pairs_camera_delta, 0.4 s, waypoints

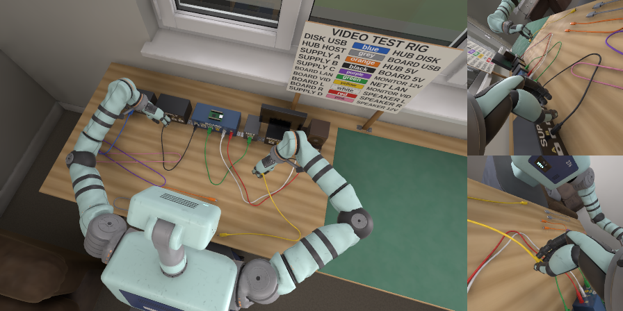R 107 67 990, 0 37 93, -94 32 -12, 5, tips 13 28 105, 21 45 105, 4 46 106. L -292 -132 1075, 3 33 94, -96 -26 12, 20, tips 13 -23 105, 20 -56 105, 5 -56 106. Base. Camera 1792, -1 -38 -93

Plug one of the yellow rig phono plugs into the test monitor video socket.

R: position x=+52 y=-50 z=+51 rotation rx=+1.2 ry=+10.5 rz=+24.7 grip=-5 thumb thumb_x=+2 thumb_y=+21 thumb_z=-8 index index_x=-2 index_y=-9 index_z=-4 middle middle_x=+1 middle_y=-10 middle_z=-5 | L: position x=+0 y=+0 z=+0 grip=+1 thumb thumb_x=+0 thumb_y=+0 thumb_z=+0 index index_x=+1 index_y=-1 index_z=+0 middle middle_x=+0 middle_y=+0 middle_z=+0 | base forward=+0 left=+0 turn_left=+0.0
